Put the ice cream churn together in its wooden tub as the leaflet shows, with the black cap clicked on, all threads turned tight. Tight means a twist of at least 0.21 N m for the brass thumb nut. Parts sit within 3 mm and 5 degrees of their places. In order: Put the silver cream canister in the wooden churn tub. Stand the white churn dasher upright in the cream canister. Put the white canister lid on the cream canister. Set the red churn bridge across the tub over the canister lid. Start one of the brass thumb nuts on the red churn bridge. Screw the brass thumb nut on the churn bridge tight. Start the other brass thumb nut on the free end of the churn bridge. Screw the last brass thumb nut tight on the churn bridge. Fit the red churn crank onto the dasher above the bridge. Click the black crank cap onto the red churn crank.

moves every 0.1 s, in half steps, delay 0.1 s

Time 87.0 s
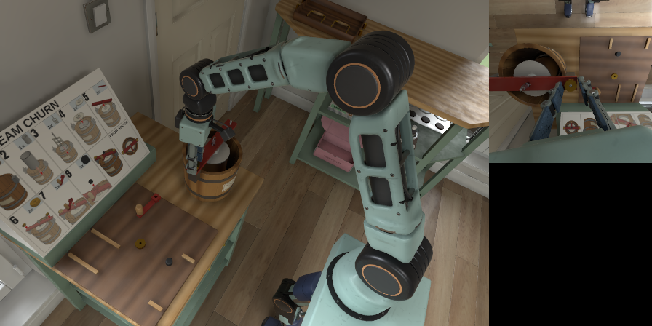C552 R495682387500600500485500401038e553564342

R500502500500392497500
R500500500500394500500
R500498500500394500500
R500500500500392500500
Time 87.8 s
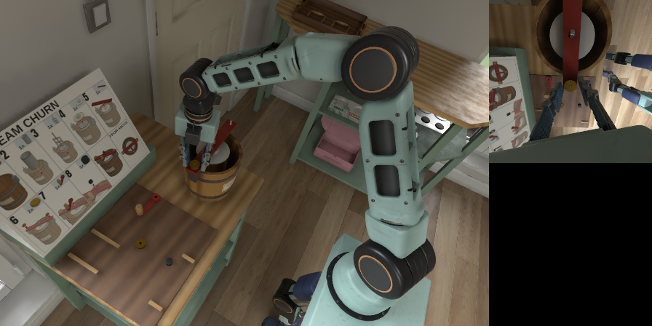C552 R495682387501600500600499490038e560566351

R500500500500394500500
R500500500500396500500
R500500500500416500500
R500500500500440500500
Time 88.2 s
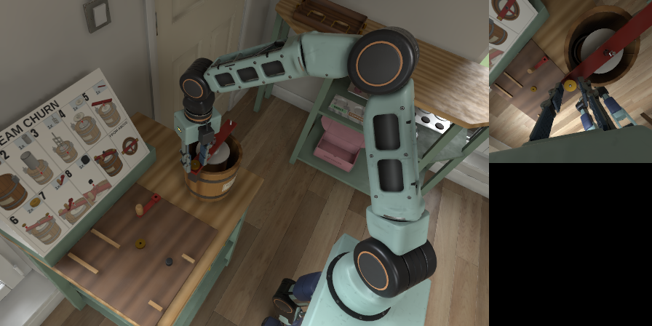C552 R495682387500600500576500565038e564567356

R500500500500468500500
hold
hold
R500500500499502499479
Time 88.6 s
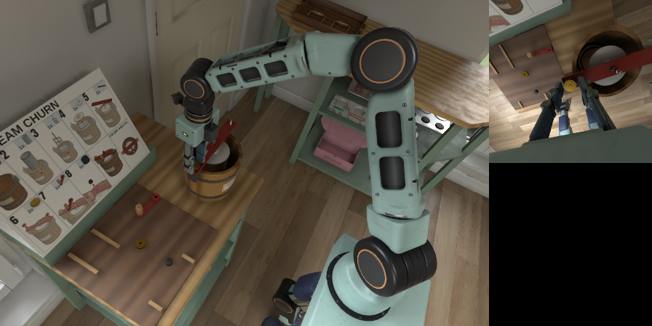C552 R495682387500600500554499584038e565568358

R500500500500506500500
R500500500500522500500
R500500500500544500500
R501500501500572500500
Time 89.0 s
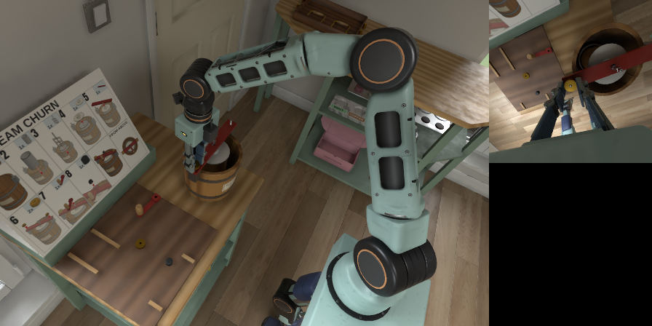C552 R494682387500600500561500579027e565568358

R500500500500592500500
R500500500500600500500
R501500501501604501500
R501498501501604501500
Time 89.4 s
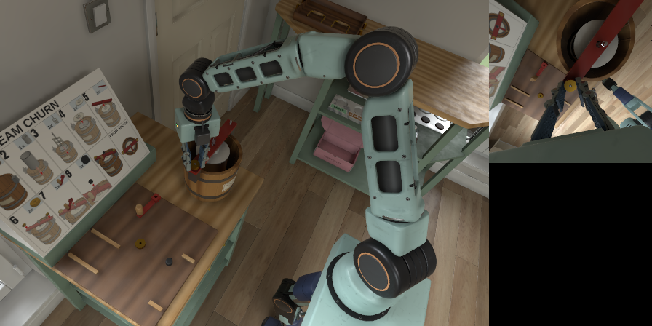C552 R494683387501600500593500537026e561567354

R501498501500602500500
R501498501500602500500
R501498501501598501500
R500498500501576501500
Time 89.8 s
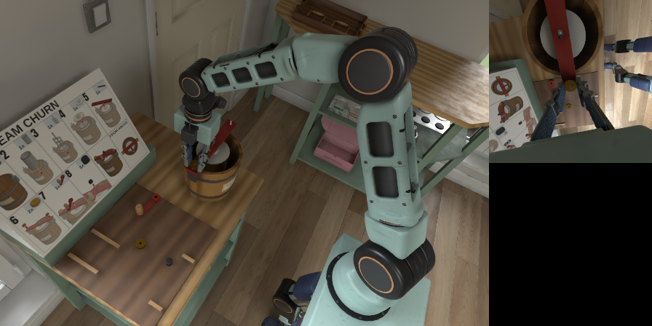C552 R494683387500600500588499452026e558565349

R501498501500548500500
R501498501500536500500
R501498501500534500500
R500498500500534500500
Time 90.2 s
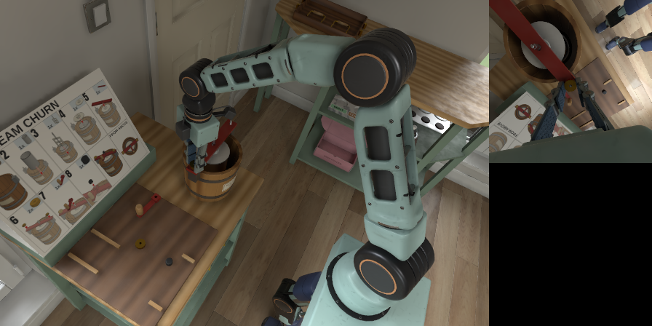C552 R494683387500600500561500421026e556565346

R500498500500538500500
R500498500500562500500
R501498501500588500500
R501498501500600500500
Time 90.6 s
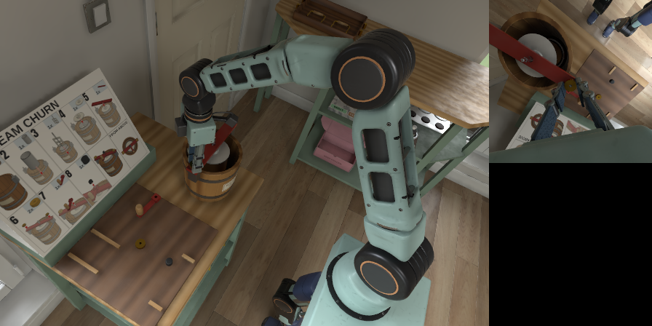C552 R494683387500600500527500404026e554564344

R500498500500598500500
R500498500500574500500
R500498500500550500500
R500498500500536500500
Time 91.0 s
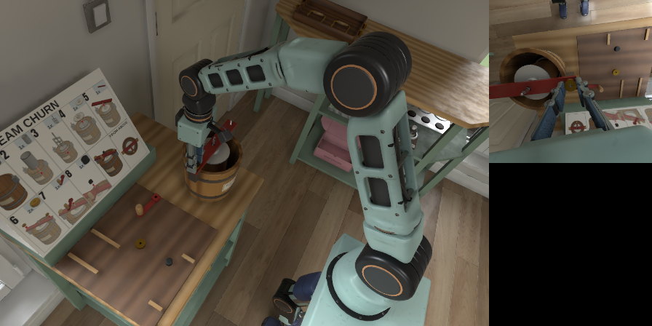C552 R494683387500600500461500408026e551564341

R500498500500534500500
R500498500500534500500
R500498500500538500500
R500498500500562500500
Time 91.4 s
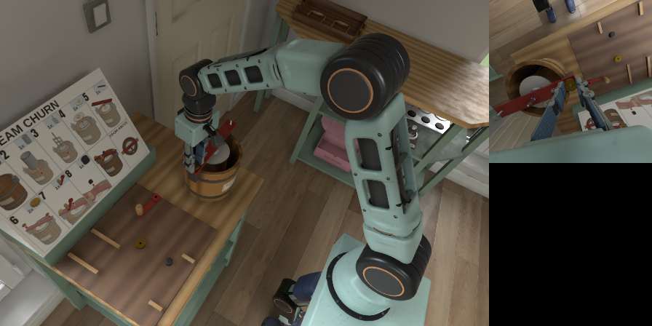C552 R494683387500600500437500422026e550564339

R500498500500588500500
R500498500500600500500
R500498500500602500500
R500498500500604500500
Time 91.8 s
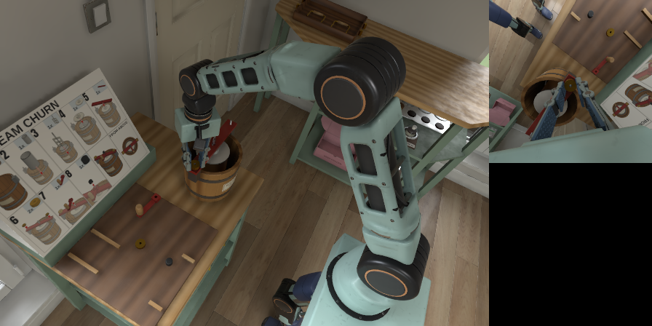C552 R494683387500600500404500471026e547565336

R500498500500600500500
R500498500500574500500
R500498500500548500500
R500498500500536500500
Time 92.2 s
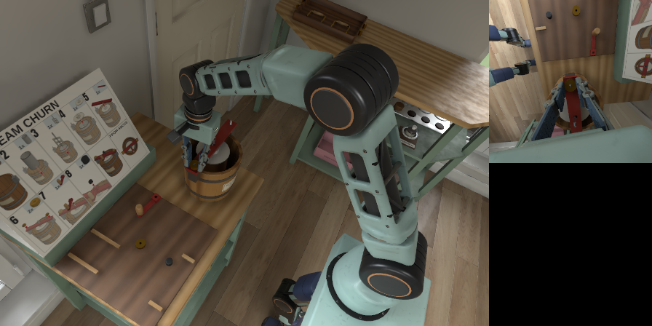C552 R494683387500600499408500538026e544565332

R500498500500534500500
R500498500500534500500
R500498500500540500500
R500498500500562500500
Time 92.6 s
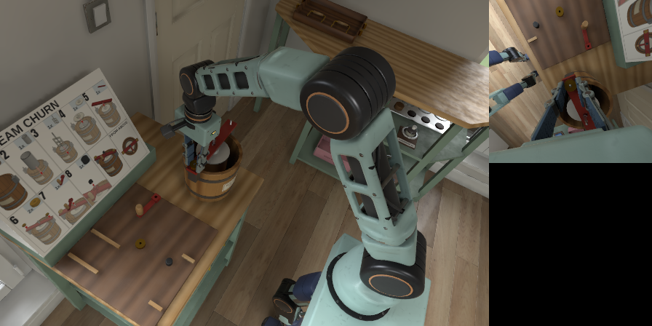C552 R494683387500600499422501562026e543566331

R500498500500584500500
R500498500500578500500
R500498500500560500500
R500496500501542499500
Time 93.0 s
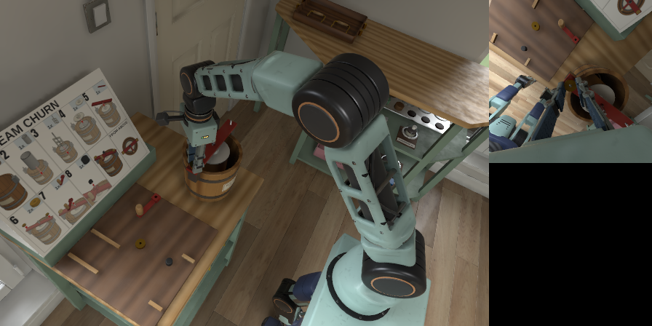C552 R495683387500600499464501593026e540567328

R500496500501526499500
R500496500500518500500
R500496500501516501500
R500496500501518501500
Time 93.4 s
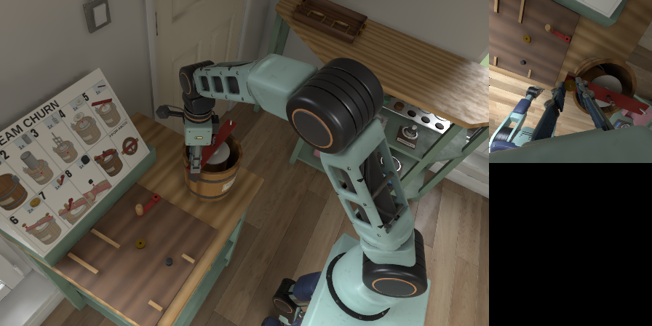C552 R494683387501600500485500599026e538567326

R500496500500520500500
R500496500500532500500
R500496500500546500500
R500496500500552500500
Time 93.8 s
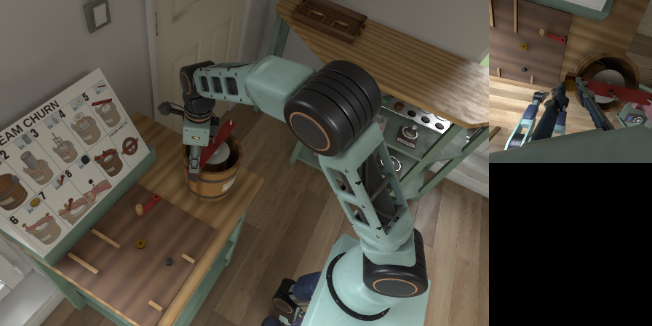C552 R494683387500600500501500600026e537568325

R500496500500552500500
R500500500500494500500
hold
hold
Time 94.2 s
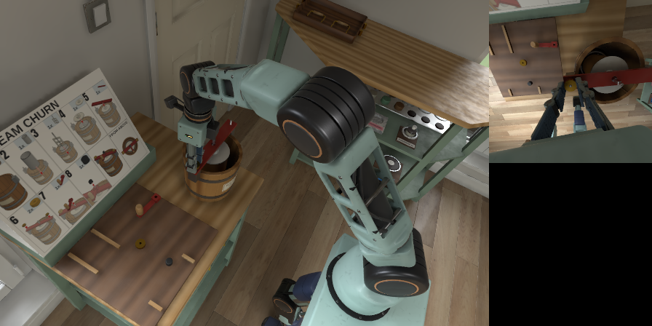C552 R494683387501600500527500596026e536569324

hold
hold
R500500500500518500500
R500500500500536500500
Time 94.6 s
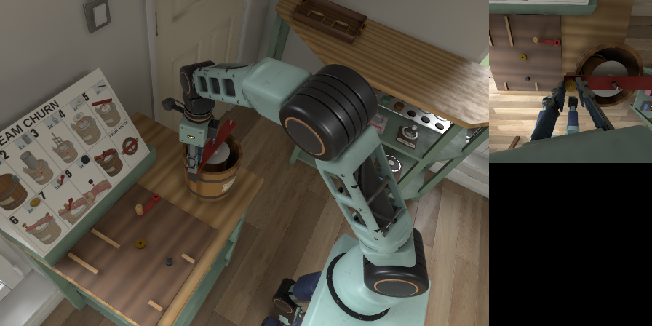C552 R494683387501600500523500597026e536568324

R500500500500540500500
R501500499500536500500
R501500499500524500500
hold
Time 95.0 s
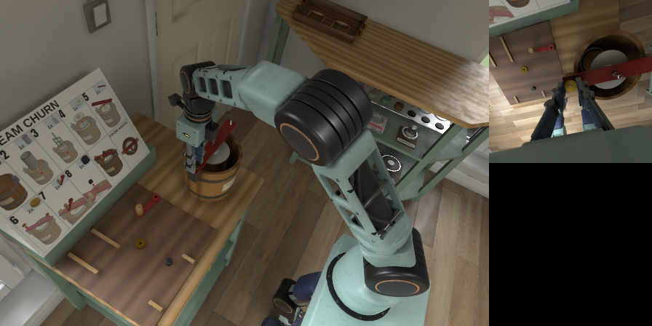C552 R494683387500600500548500588026e535569322

hold
R500500500500502500514
hold
hold
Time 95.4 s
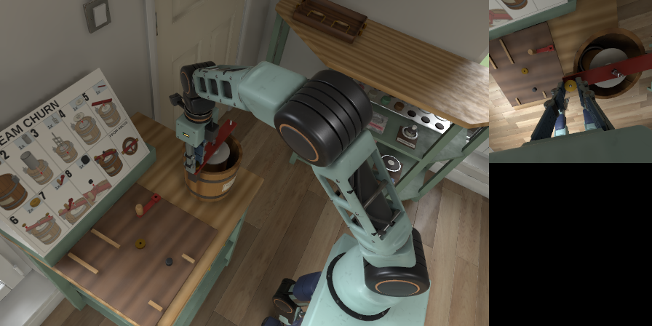C552 R494683387500600500549500587030e534569322

hold
hold
hold
R500476500
R499452499500492500500
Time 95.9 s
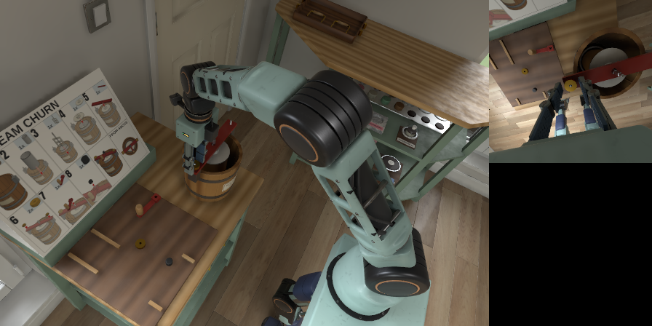C552 R495682387500600500550500587041e534569322

R496450493500460500500
R488464484500426500500
R477494473501410499500
R467520460499404499500
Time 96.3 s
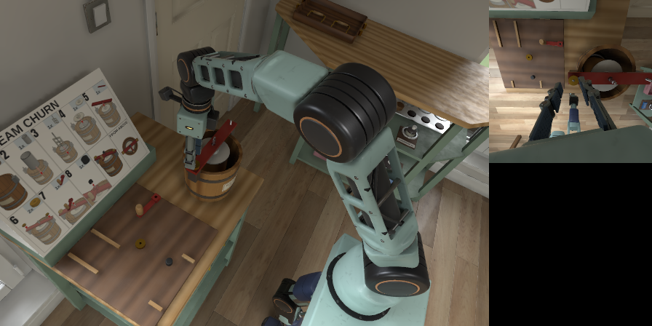C552 R492673385500600500514500599041e539565321

R460538452499402499500
R457544449500400500500
R457544447500400500500
R457546447499402501500
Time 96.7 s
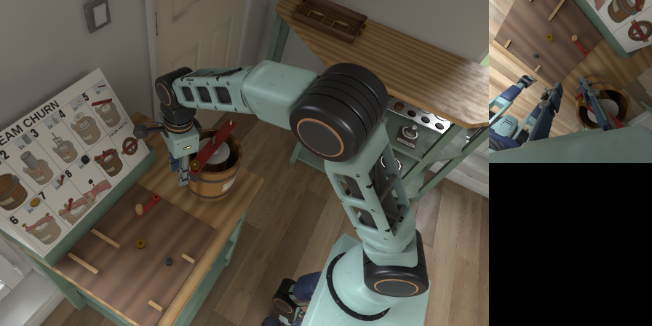C552 R484681374501600500443501582041e538566322

R456550448499402501500
R457552449500400500500
R457550449500400500500
R460552452499402501500
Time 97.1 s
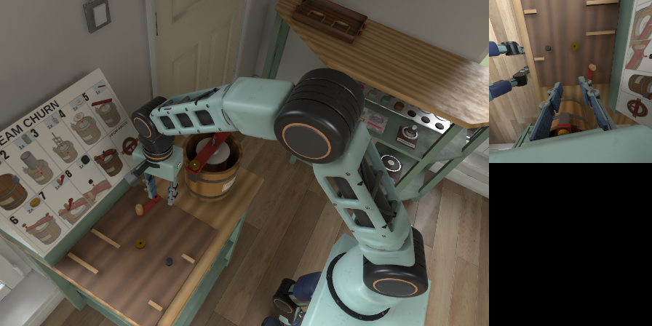C552 R474692363501600500402501521041e534570324

R463554455499402501500
R464556457499402501500
R467560460500402500500
R473562465500404500500
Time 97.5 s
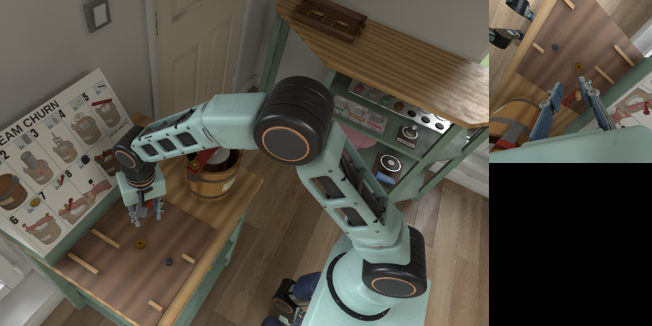C552 R466705353501600500414501448041e528576327

R478564471499404501500
R485562481499412501500
R492546491500436503500
R496530496501460501500
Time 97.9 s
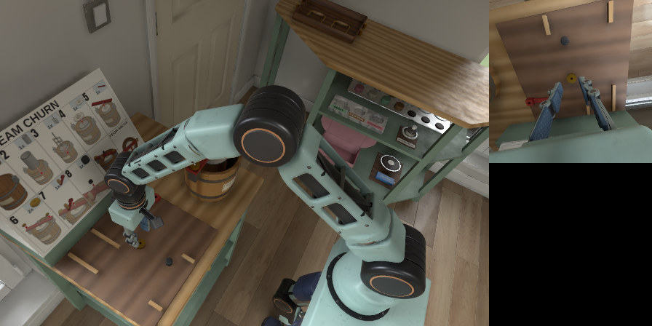C552 R462717348501600500460500408041e522585332

R501516499500480500500
R500508500500490500500
hold
hold
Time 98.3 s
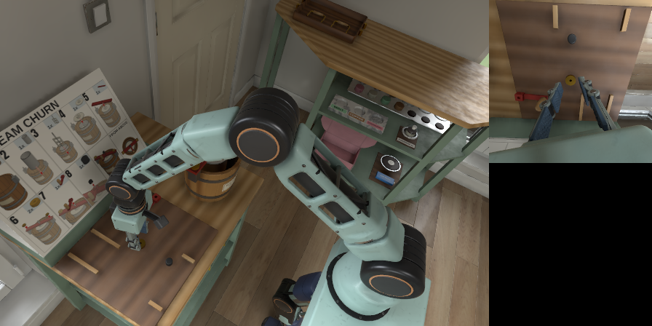C552 R462721348501600500480500402041e521588334

hold
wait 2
R500522500
R500544500499500501496
R497548500
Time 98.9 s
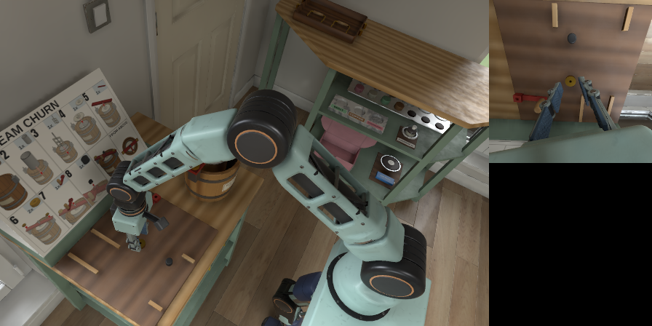C552 R462725348500600500480500402041e520589335

R499538501
R500520500
hold
hold
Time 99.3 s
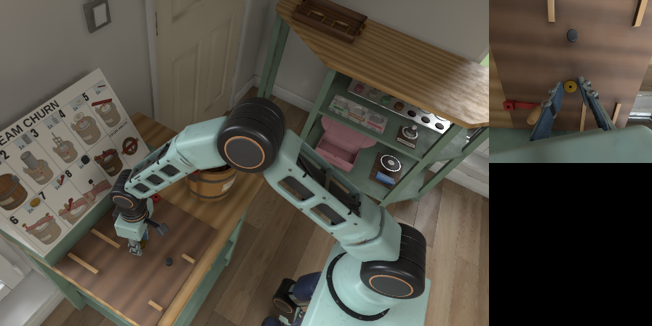C552 R461731348500600500480500402037e517594336

R500500500500500500479
hold
hold
hold
hold
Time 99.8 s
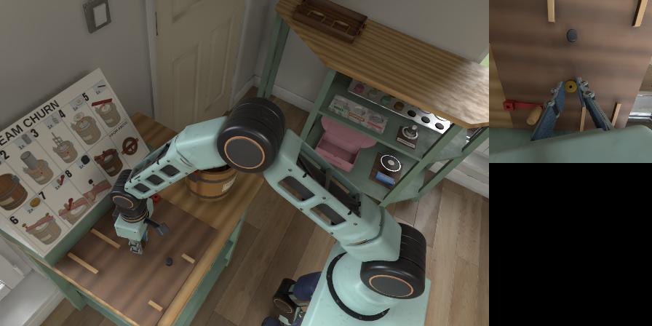C552 R461731348500600500480500402027e517594336

hold
hold
hold
R500476500500498500500
R501448499500494500500
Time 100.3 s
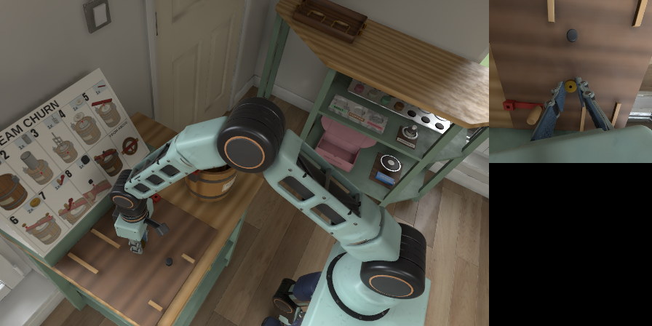C552 R461731348500600500480500402026e517594336

R503420500500478500500
R503406500500464500500
R501396501499456499500
R503394503500454497500
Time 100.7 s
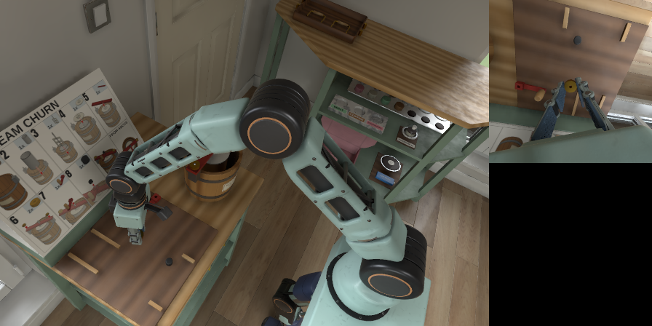C552 R462713348499600500500500400026e524584336

R510396516501450499500
R522404532500446500500
R537416550499444499500
R545430565500444497500
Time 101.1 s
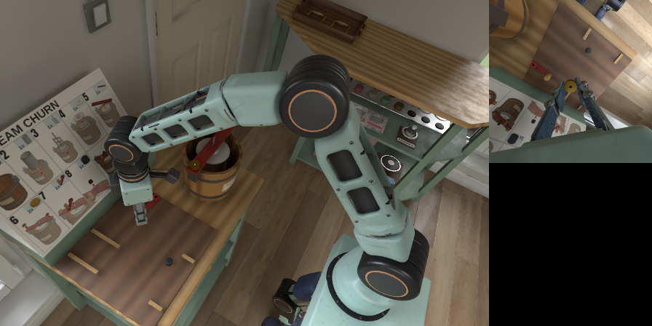C552 R464693351499600500534500406026e536573337

R549444572499444499500
R555452578500446500500
R559460582501448499500
R560464583501448499500
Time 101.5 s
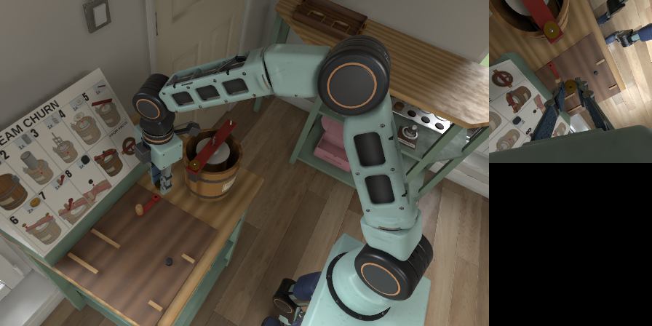C552 R477678369499600500573500431026e549567344

R559470585500450500500
R563474586499452499500
R562478585501454499500
R559480585501454499500
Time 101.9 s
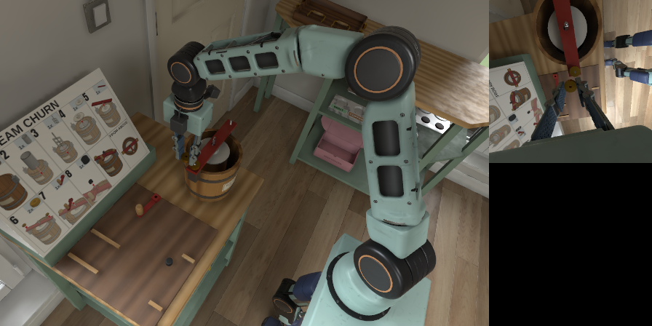C552 R490672387500600499593500462026e560565350

R560482586501452499500
R563484589500450500500
R563488586500450500500
R563492586501448499500
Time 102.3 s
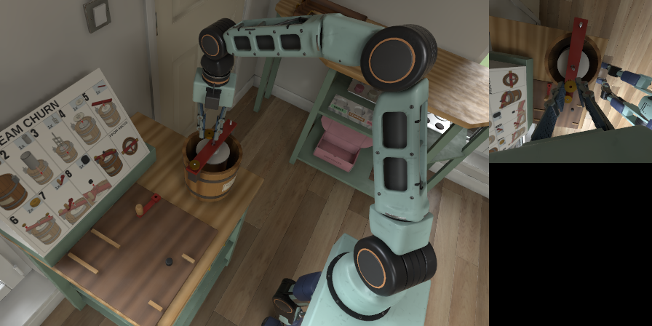C552 R504668406500600499600500498026e568565356

R562500588501446499500
R560510583501444499500
R549524569500444500500
R537536550500450500500e526532542
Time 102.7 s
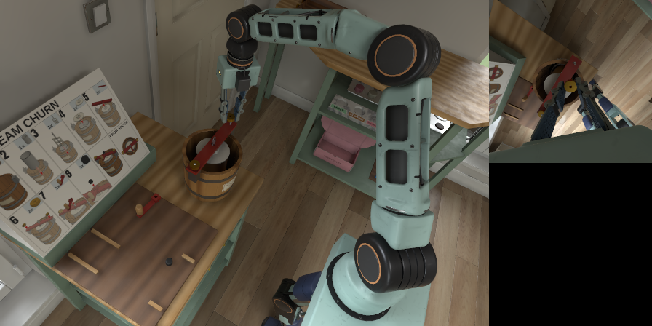C552 R516668422500600500594500533026e576570364

R519536529501466499500
R507528510503482500500
R500516500
R500506500500498500500
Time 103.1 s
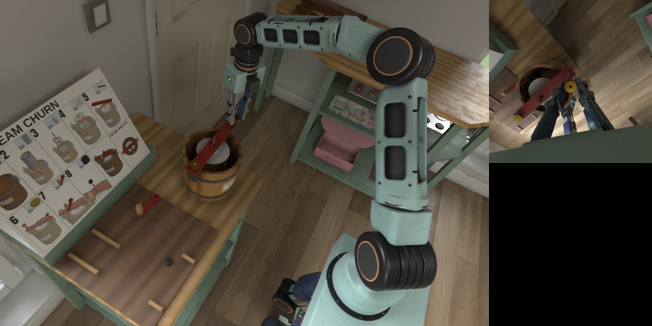C552 R521676429500600500582500558026e580575371

hold
hold
hold
hold
hold
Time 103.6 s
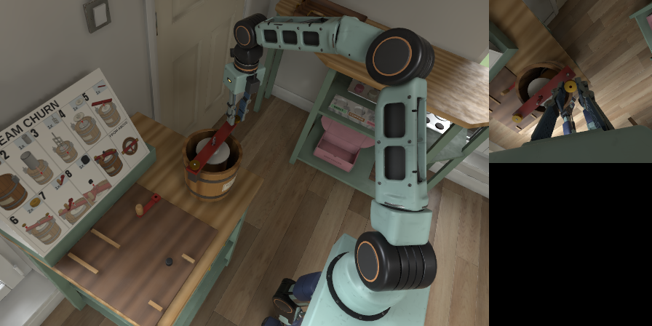C552 R521677429500600500581500558026e580575371

R499502501
R497504503
R494504506
R493504507
R493506507501498501500
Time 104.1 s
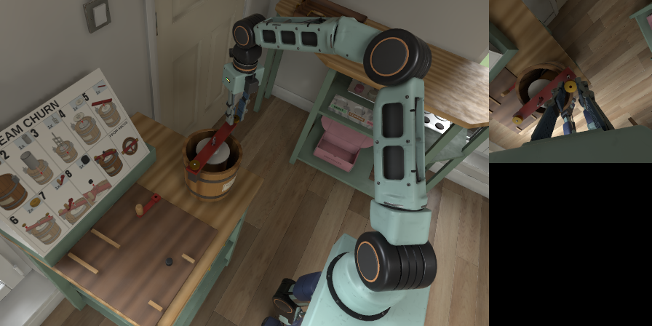C552 R521677430500600500581500558026e579576372

R493506507
R494504506
R494504506
R494506506
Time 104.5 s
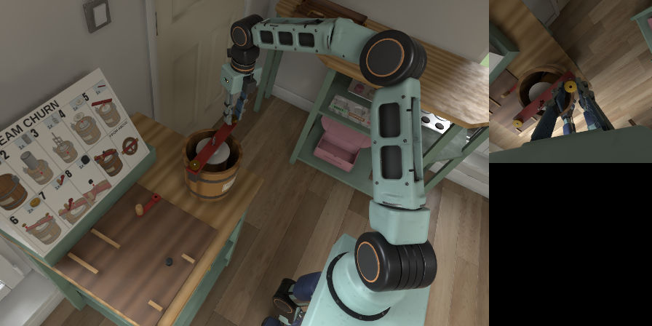C552 R519679432500600500581500559026e578578373

R497508503
R501510501
R501510501
R500500500500500500500
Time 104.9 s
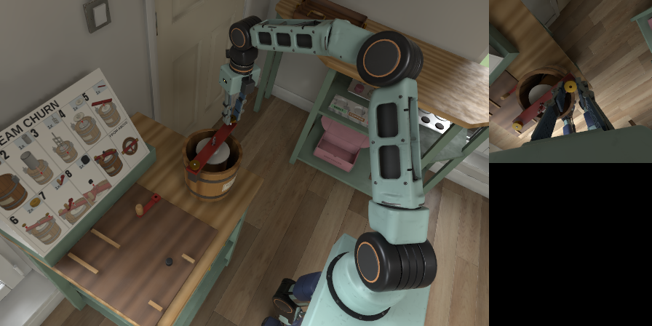C552 R519680432500600501581500559026e577579374

hold
hold
hold
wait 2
R501498499
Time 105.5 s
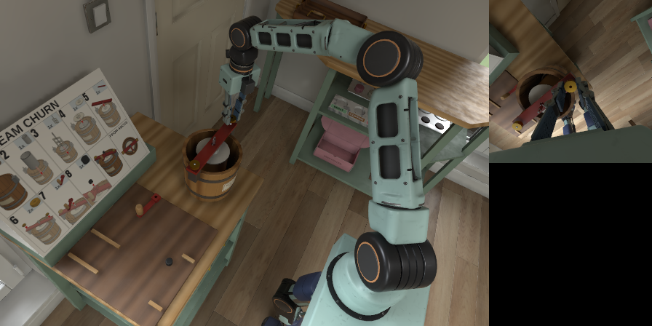C552 R519680432500600501581500559026e577579374

R507490493499502499500
R512482486
R512484486
R510490490
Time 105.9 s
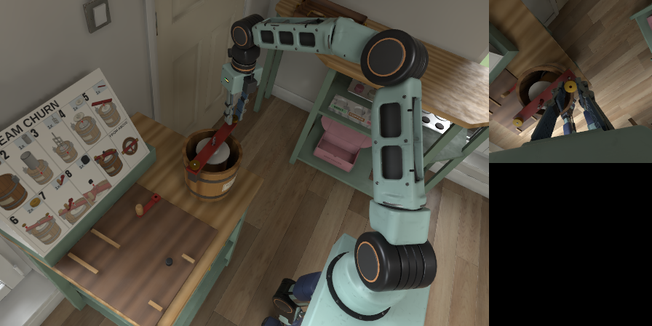C552 R520677430500600500581500558026e578577372

R507496493
R504498496
hold
hold
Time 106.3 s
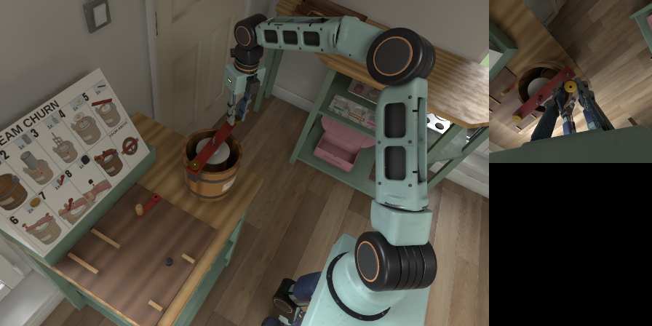C552 R522677429500600500581500558026e580575371

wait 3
R499500501
R496502504
R493504507
R493506507
R493506507
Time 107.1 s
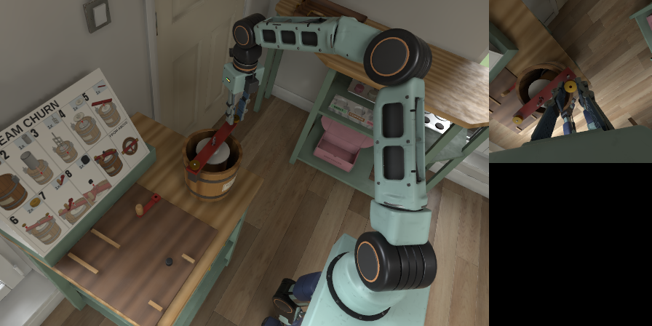C552 R521677430500600500581500558026e579576372

R493506507
R493504507
R493504507
R496506507
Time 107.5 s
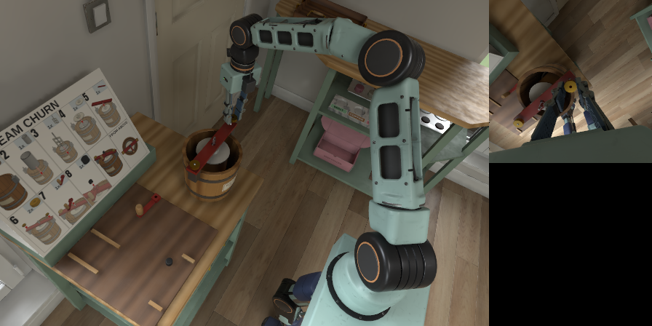C552 R519678432500600500581500558026e578578373

R498508504
R499508501
R500510500
R500510500
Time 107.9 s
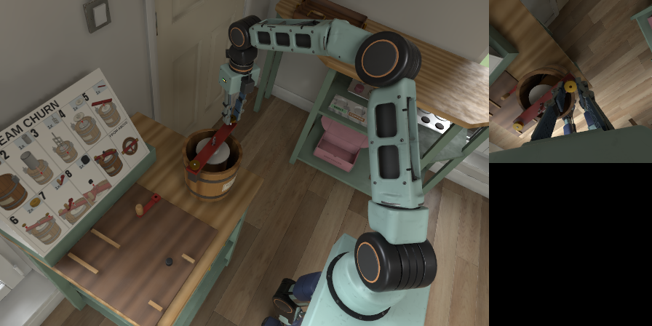C552 R519680432500600500581500558026e577579374

R500510500
R500510500
R500512500
R500510500
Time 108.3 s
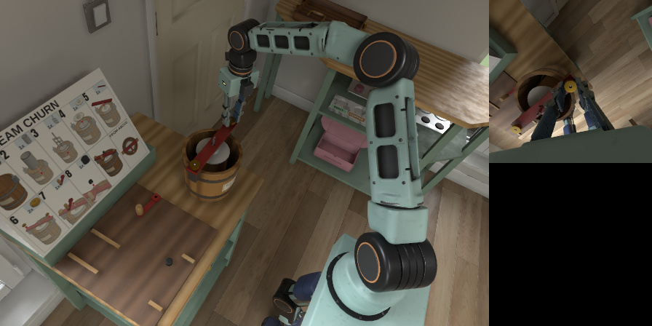C552 R518682433500600500581500558026e577580375

R500500500
hold
hold
hold
hold
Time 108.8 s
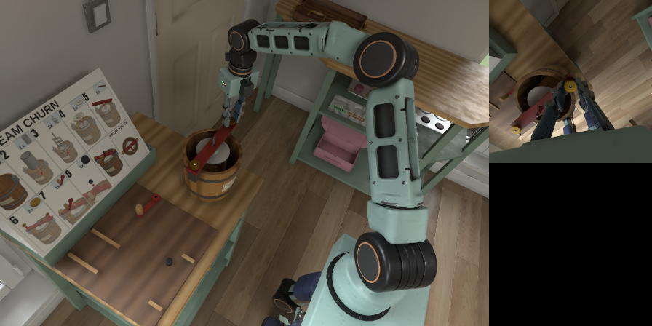C552 R518682433500600500581500558026e577580375

hold
R501500499500524500500
R501500499500550500500
R501500499500574500500
R501500499500596500500
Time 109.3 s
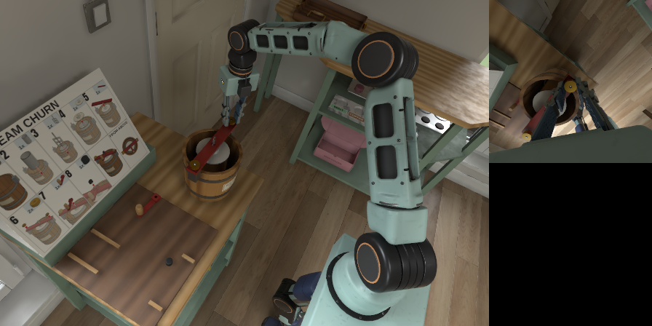C552 R519682433500600500593500536026e576580374

R499500499500606500500
R499500499500608500500
R499500499500608500500
R499498499501608501500
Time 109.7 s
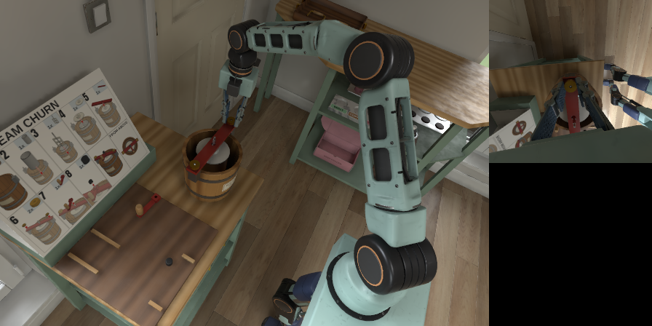C552 R519682433501600500591499459026e571578371

R499498499501606501500
R499498499500606500500
R499498499500606500500
R499498499500608500500
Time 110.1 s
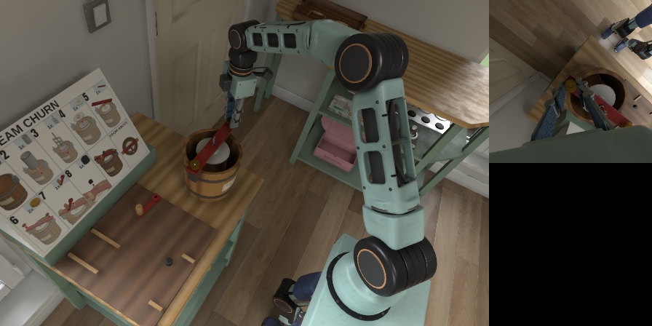C552 R519683433500600499543499410026e565576368

R499498499500608500500
R499498499500606500500
R497498500500606500500
R497498500500606500500
